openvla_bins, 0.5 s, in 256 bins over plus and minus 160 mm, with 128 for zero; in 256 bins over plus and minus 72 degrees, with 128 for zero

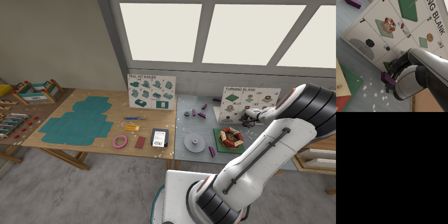R 621 95 886, 28 65 70, 12 -75 65, 18, tips 22 48 175, 33 87 177, 9 87 177, -14 58 82, -30 58 74. Base. Camera 799, 0 -65 -76

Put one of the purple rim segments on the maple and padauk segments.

119 113 101 121 133 136 5 129 131 127 128 126 128 128 126 128 128 130 127 128 128 127 128 128 128
